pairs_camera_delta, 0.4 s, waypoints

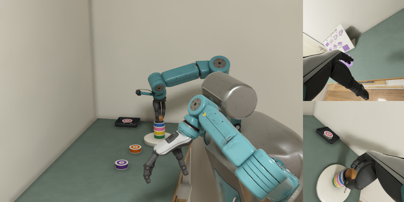R 36 77 1993, 0 96 29, 25 -28 93, 43, tips 15 17 124, 21 76 125, 4 75 125. L 44 216 1240, 1 96 29, 96 -9 27, 96, tips 15 12 123, 21 -106 124, 4 -106 125. Base. Camera 773, -1 -96 -29

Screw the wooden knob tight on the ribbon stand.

R: position x=+0 y=+1 z=-2 rotation rx=-0.4 ry=-52.5 rz=-16.0 grip=-1 thumb thumb_x=+0 thumb_y=+1 thumb_z=+0 index index_x=+0 index_y=-1 index_z=+0 middle middle_x=+0 middle_y=-1 middle_z=+0 | L: position x=+0 y=+0 z=+0 | base forward=+0 left=+0 turn_left=+0.0
